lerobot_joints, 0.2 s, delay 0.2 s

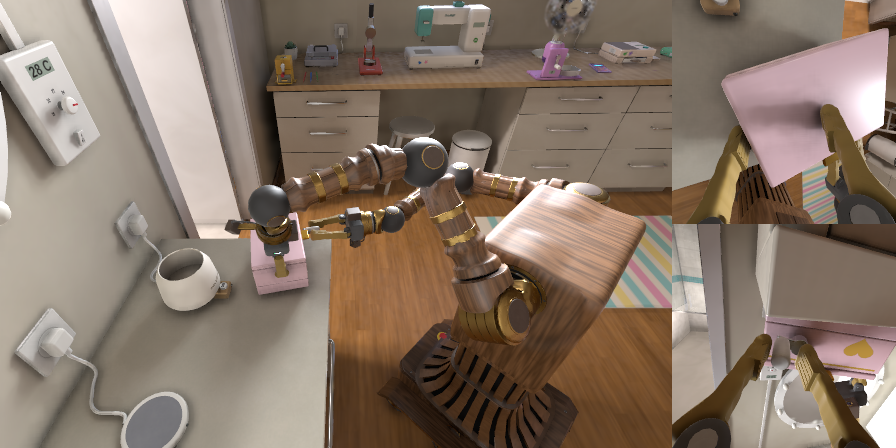R joints 86 -6 89 84 -6 34 98, 489 300 53, 54 84 1, -83 54 10, 28. L joints 138 -10 -70 92 65 -87 -15, 447 441 99, 32 -19 -93, 78 -51 37, 77. Torso joints 93. Camera -42 717 654, 55 -51 -65, -69 -72 -2
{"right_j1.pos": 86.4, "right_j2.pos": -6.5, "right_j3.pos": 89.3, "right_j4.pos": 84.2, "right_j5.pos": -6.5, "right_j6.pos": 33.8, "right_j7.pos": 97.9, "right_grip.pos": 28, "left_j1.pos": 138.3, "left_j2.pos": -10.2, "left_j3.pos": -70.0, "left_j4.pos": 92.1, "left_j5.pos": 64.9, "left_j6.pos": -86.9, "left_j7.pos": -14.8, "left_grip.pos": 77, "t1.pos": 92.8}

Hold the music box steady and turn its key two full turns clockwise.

{"right_j1.pos": 107.6, "right_j2.pos": -10.6, "right_j3.pos": 67.5, "right_j4.pos": 83.7, "right_j5.pos": -13.0, "right_j6.pos": 36.4, "right_j7.pos": 76.2, "right_grip.pos": 28, "left_j1.pos": 137.0, "left_j2.pos": -10.4, "left_j3.pos": -69.8, "left_j4.pos": 91.5, "left_j5.pos": 64.2, "left_j6.pos": -86.8, "left_j7.pos": -14.0, "left_grip.pos": 69, "t1.pos": 89.3}
